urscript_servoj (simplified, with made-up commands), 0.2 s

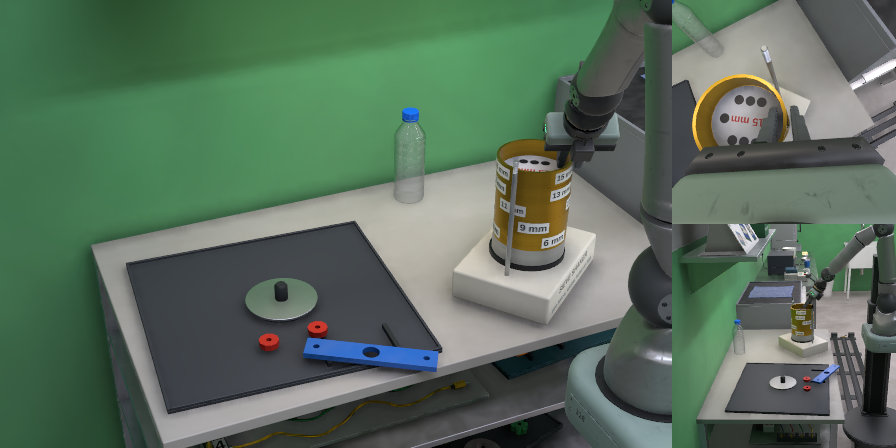R joints 33 5 -71 136 -8 7 18, -76 -428 970, -22 -53 -82, -92 38 0, 18. Torso joints 466. Camera 820 860 1761, -30 -81 -51, -93 36 -2
servoj([0.5745, 0.0830, -1.2441, 2.3823, -0.1429, 0.1308, 0.3065])
rq_move(213)
set_torso([0.466])

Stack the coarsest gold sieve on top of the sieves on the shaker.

servoj([0.5829, 0.0810, -1.2372, 2.3840, -0.1393, 0.1268, 0.3019])
